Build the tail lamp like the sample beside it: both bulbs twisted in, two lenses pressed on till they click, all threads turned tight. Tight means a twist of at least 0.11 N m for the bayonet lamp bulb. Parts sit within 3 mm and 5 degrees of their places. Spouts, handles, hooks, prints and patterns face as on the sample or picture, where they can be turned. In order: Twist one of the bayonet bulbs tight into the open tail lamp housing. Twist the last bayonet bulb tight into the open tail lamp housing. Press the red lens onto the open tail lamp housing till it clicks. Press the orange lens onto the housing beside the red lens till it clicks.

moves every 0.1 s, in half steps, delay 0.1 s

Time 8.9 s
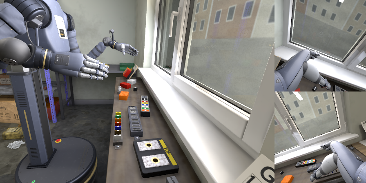C519 R460528382537549579593482467096t515488623i521606624m504606625r487607622l472604602e344531368 L488523534553550432418511444096t515512623i521394624m504394625r487393622l472396602e380554554

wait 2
Ri501500500r500489501l500498501
Ri502500500m501500500r500458494l502476507
Ri502500500m502500500r502437467l506446496
Rm502500500r503449447l507439468
Rr502476456l505461455
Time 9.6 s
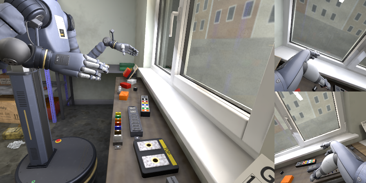C519 R460528382537549579593482467096t515488623i523605624m505606625r488551603l476563606e344531368 L488523534553550432418511444096t515512623i521394624m504394625r487393622l472396602e380554554

Rr501496479l501489465
Rl500501483
Rt500501500i501498501m500499500r500501495
R501504512498496498500t500509501i501488501m500491500r500501496l501500497
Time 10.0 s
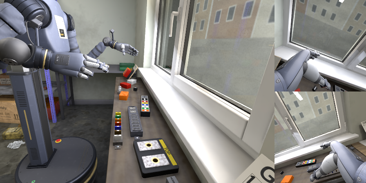C519 R460528382537549579593482467096t515488623i523606624m506606625r490539570l478539562e344531368 L488523534553550432418511444096t515512623i521394624m504394625r487393622l472396602e380554554

R503508532492492499500t500511501i500486501m500488500
R505512548488486497500t500515501i500488500m500488500
R507516556485484495500t500512500i500490499m500488500
R508520565483480496500t500513500i500489500m500488500
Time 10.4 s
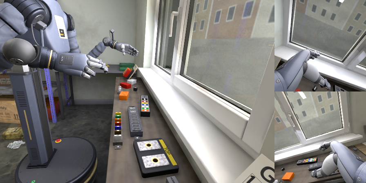C519 R460530389532553579595479476075t515502624i524590625m506593625r490540566l479539560e346532367 L488523534553550432418511444096t515512623i521394624m504394625r487393622l472396602e380554554

R508524582479476494500t500514500i500488500m500488500
R509526592477474494500t500513500i500489500m500488500
R511526593475474494500i500495500m500493500
R511526593475474494500t500502500i500496500m500495500
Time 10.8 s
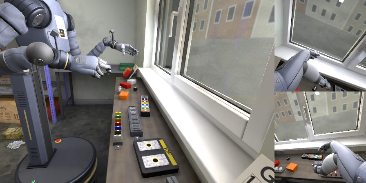C519 R462536407521564574596473496045t515517624i524576625m506578625r490540566l479539560e354533362 L488523534553550432418511444096t515512623i521394624m504394625r487393622l472396602e380554554

R509526594475472492500t500498500i500499500m500499500
R509526596475472492500t501509498i499494499m500494498r500500498l500500499
R509526596477474494500t500502500i500499500m500498500r500500499
R509526596477474494500t500510498i500495499m500495499r500500499l500500499e586536512
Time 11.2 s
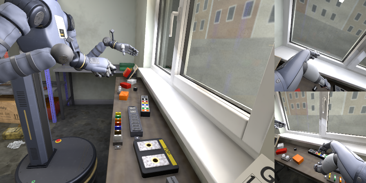C519 R464542427510576564593470521036t516522624i523572625m506573624r490540566l479539559e369538359 L488523534553550432418511444096t515512623i521394624m504394625r487393622l472396602e380554554

R509526596475472494500t499497501i500502501m500501501r500500501l500500501e589540525
R509528596475472494500l500500501e592540537
R509528596477474494500
R509526596477474492500
